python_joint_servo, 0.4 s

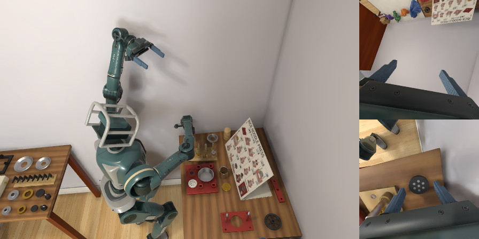R joints 84 -7 -101 54 -89 78 -88, 514 75 815, 0 0 -100, 51 86 0, 72. L joints 165 -12 128 24 113 106 155, 346 18 1596, 33 -86 -39, 91 40 -10, 110. Torso joints 342. Base. Camera -5 -880 2212, 30 61 -73, 84 -53 -10
right.servo_j([1.469, -0.119, -1.758, 0.941, -1.553, 1.368, -1.544])
right.gripper.move(0.072)
left.servo_j([2.884, -0.217, 2.237, 0.424, 1.968, 1.848, 2.703])
left.gripper.move(0.110)
torso.move(0.342)
base.move(0.000, 0.000, 0.000)

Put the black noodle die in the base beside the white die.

right.servo_j([1.438, -0.127, -1.773, 0.918, -1.568, 1.340, -1.554])
